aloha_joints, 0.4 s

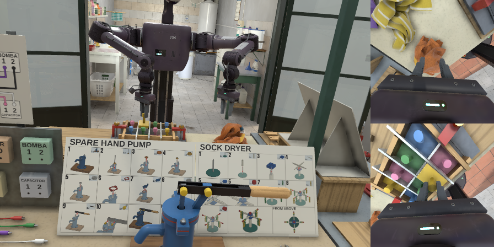R joints 99 29 -118 107 -65 1 31, 429 -108 142, 0 0 -100, -71 -70 0, 21. L joints 103 58 -114 97 -76 5 -102, 485 323 195, 0 0 -100, -77 -64 0, 38. Torso joints 833. Base. Camera 1979 -73 664, -93 11 -34, 9 99 8
[1.799, 1.011, -1.988, 1.699, -1.331, 0.088, -1.779, 0.35, 1.731, 0.499, -2.064, 1.861, -1.135, 0.016, 0.550, 0.19, 0.833, 0.000, 0.000, 0.000]

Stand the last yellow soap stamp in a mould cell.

[1.799, 1.012, -1.988, 1.700, -1.331, 0.088, -1.779, 0.35, 1.716, 0.496, -2.071, 1.852, -1.124, 0.003, 0.543, 0.00, 0.833, 0.000, 0.000, 0.000]
